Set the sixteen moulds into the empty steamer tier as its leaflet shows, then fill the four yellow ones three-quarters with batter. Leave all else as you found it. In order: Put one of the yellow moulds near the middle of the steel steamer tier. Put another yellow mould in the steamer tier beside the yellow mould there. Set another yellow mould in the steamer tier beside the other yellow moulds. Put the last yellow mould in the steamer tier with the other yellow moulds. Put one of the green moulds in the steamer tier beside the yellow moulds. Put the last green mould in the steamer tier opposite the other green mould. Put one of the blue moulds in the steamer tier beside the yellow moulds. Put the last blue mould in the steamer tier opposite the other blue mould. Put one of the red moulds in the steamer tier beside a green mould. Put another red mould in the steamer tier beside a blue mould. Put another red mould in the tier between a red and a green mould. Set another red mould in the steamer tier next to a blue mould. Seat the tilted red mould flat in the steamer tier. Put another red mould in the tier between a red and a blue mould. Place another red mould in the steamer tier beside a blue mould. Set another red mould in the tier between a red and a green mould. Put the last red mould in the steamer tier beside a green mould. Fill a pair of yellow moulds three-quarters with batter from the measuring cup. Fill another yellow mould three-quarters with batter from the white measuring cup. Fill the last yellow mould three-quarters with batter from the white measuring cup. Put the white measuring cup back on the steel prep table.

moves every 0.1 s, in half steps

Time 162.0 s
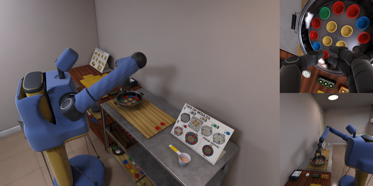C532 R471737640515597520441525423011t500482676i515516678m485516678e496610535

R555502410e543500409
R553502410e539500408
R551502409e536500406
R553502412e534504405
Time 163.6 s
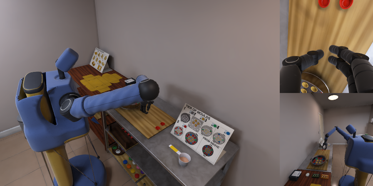C532 R521741559515597520441525423011t500482676i515516678m485516678e510617445

R553502412e487534403
R553506412e493562396
R553514414
R551526419
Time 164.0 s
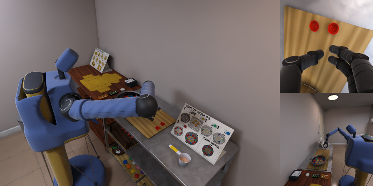C532 R533744540515597520441524423011t500482676i515516678m485516678e507627423

R539538435
R527544453e501564451
R514540474e507562469
R504530491500500500500e507538489
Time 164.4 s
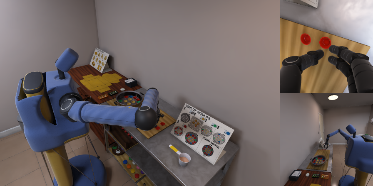C532 R538753531514597519441524423011t500482676i515516678m485516678e507639413

R500512500
hold
hold
R496498499
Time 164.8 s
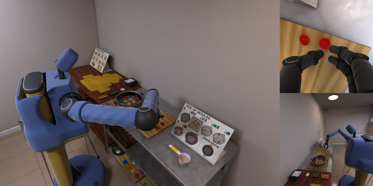C532 R539754531515597519441524423011t500482676i515516678m485516678e507640413

hold
R498498502
hold
hold
hold
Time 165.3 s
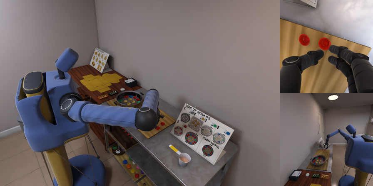C532 R539754531515597519441524423011t500482676i515516678m485516678e507640413

R505514495
R513530489
R512540491
R509540496
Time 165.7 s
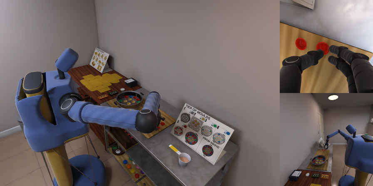C532 R541760529514597519441524423011t500482676i515516678m485516678e508644412

R502534500
R497524503e505508505
R496512501e502504502
Re500508498
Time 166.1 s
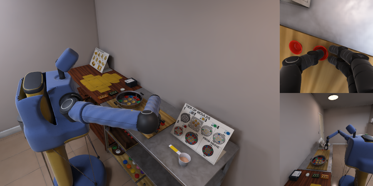C532 R541766529515597519441524423010t500482676i515515677m485515677e509645413

Ri500501501
Ri500502501m500502501
Rt500503500i500499501m500498501
Rt500504500i500497501m500497501
Rm500497501
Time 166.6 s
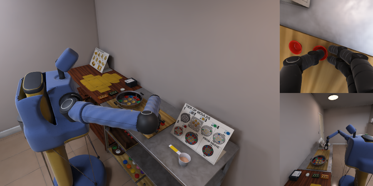C532 R541766529515597519441524423006t500485676i515513677m485513678e509646413

Rt500504500i500496500m500496500
Rt500504500i500496500m500496500
Rt500504500i500496500m500496500
R498494502t500502500i500500501m500501500
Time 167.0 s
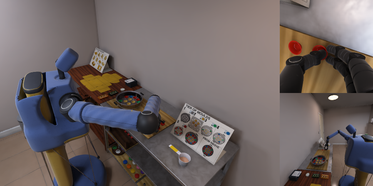C532 R541766529515597519441524423000t500489676i515509678m485508678e509646413

R498470502t500502499i500500499m500499500
R497442503t500503498i500498499m500498499
R492416508500498500500e487466495
R483406519500496500500t500504499i500497499m500496499e487456501
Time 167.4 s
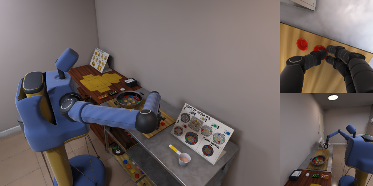C532 R541756529514597520441524423000t500490676i515509677m485508678e507641412

R468414542498492500500e499456524
R451436563498492500500e509460543
R439460578500490500500i500497499e515466559
R435474586500490500500i500496499e521470570
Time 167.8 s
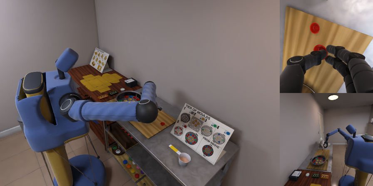C532 R532742542514597520447525419000t500490676i515508677m485508678e508631421

R433486585500490500500m500496498e521476577
R431492585500488500500e521482579
R431494585500488502500e521486581
R431494587502488502500e518486584
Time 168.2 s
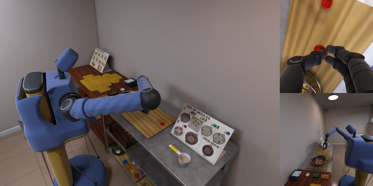C532 R518740561512597521453524415000t500490676i515508678m485507678e513625440

R431496587502488500500
R431494587502488500500
R433494585500488500500e508488590
R433494585500488500500e505488594
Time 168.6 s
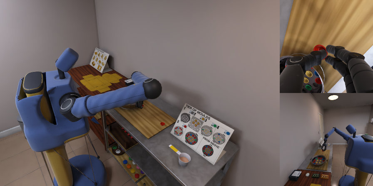C532 R503739580510597522461524411000t500490676i515508678m485507678e515621462

R431496585500488500500e503492593
R431496585502488500500e500496592
R433496587502488500500e496496591
R433494587502488500500e491496594
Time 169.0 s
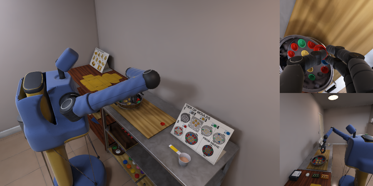C532 R489739599508597523469524408000t500490676i515508678m485507678e515619484

R431494587500488500500e489498594
R433494585500488500500e485500593
R431496587502488500500e483502593
R431494587502490500500e479502592
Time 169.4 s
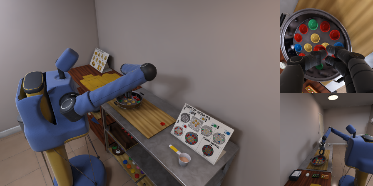C532 R475738618506597523478524406000t500490676i515508678m485507678e511617506

R431496585502490500500e475504591
R431498587502490500500e471506592
R433504585500490500500e469510589
R437514580500492500500e470518587
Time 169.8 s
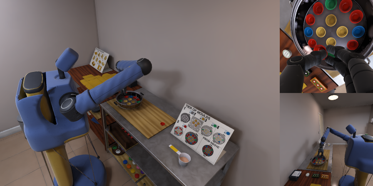C532 R460738637504597523485524404000t500490676i515508678m485507678e504617527

R451540563502494500500e481534574
R469560538
R486560515502498500500
R495546503
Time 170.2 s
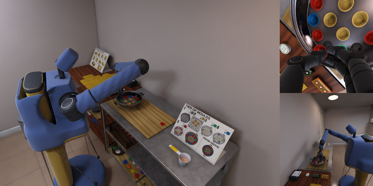C532 R453749646503597523487523404000t500490676i515508678m485507678e501625540

R498524500
hold
hold
hold
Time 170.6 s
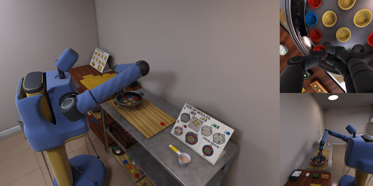C532 R453753646503597524488524404000t500490676i515508678m485507678e502627541

R498498500
hold
hold
R500498500
hold
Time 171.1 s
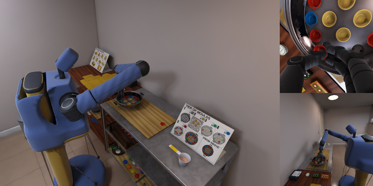C532 R453753646503597524488524404000t500490676i515508678m485507678e502627540

R498498502
hold
hold
R496512501
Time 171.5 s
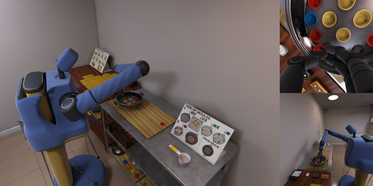C532 R453753646503597524488524404000t500490676i515508678m485507678e502627540

R495524503
R495530505
R497528503
R498522502
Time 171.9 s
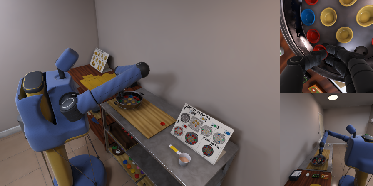C532 R453759647503597524488524404000t500490676i515508678m485507678e502631543

R498516502
R496508501
Rt500504498m500497499
hold
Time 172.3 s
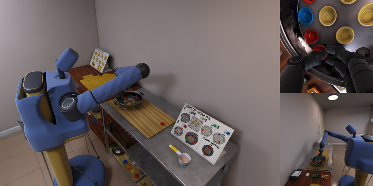C532 R453761647503597524488524404000t500490676i515508678m485507678e503633543

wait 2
Rt500503499i500497499m500498499
Rt500501500i500499500m500499500
Rt500499500i500501500m500501500
Rt500498500i500502500m500502500
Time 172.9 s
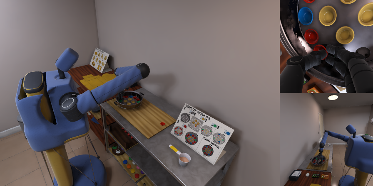C532 R453761647503597524488524404000t500489677i515508678m485508678e503633543

Rt500497500i500504500m500504500
Rt500496500i500505500m500505500
Rt500496500i500505500m500506500
Rt500497500i500504500
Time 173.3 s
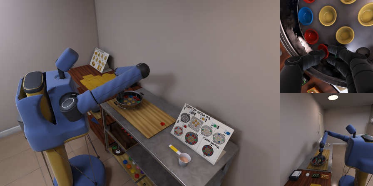C532 R453761647503597524488524404006t500485677i515513678m485513678e503633543

Rt500498500
hold
R498494502t500499500
R498474502e495480495
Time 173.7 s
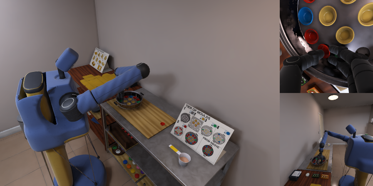C532 R453761647503597524488524404010t500483677i515516678m485516678e503633543

R498448500
R500422498
R506410491
R527418473
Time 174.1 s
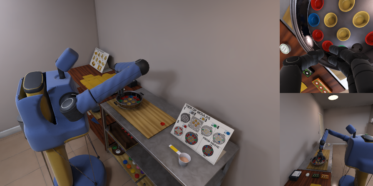C532 R454746646503597524487524404011t500483677i515516678m485516678e501623538

R546440451
R562466436e530480414
R567490429e534494411
R570500426e535504408
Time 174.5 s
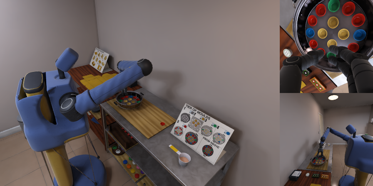C532 R466738633503597524488525404011t500483677i515516678m485516678e507617520

R571504424e533508407
R570502426e530508406
R570502426e525510407
R570502426e521510408
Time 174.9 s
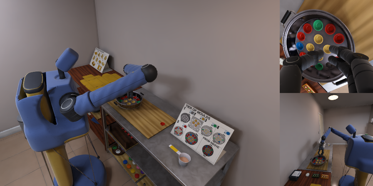C532 R482739616503597524488525404011t500483677i515516678m485516678e513619499

R570500426
R568500427
R570502426
R573502424e507512407
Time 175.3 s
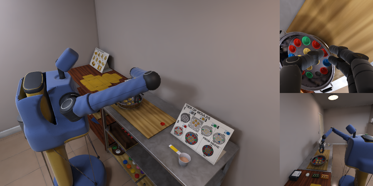C532 R498739599503597524488524404011t500483677i515516678m485516678e516622478

R570502426e502510412
R570500428e501514414
R570500426e499518414
R573500424e496518417
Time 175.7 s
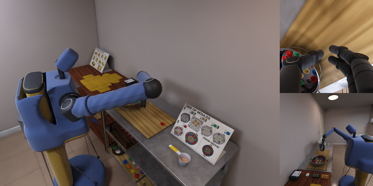C532 R514740583503597524488524404011t500483677i515516678m485516678e516624459

R570502426e494516419
R570500426e493516424
R570500428e492518428
R570502428e489518432
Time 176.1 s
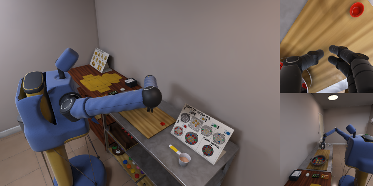C532 R530741566503597524488524404011t500483677i515516678m485516678e514627442

R570504428e488520436
R570510426e489522440
R565520429e491524449
R556532441e497528460
